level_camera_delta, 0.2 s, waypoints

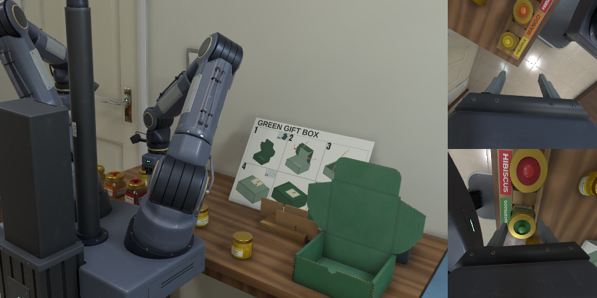R -175 586 1374, 0 100 -1, 42 1 91, 65. L -473 445 1496, 0 100 0, -15 0 -99, 70. Base. Camera 686, 1 31 95, 100 -4 0

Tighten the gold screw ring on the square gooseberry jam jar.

R500500500500499500480 L500500499500500500500 B500500500
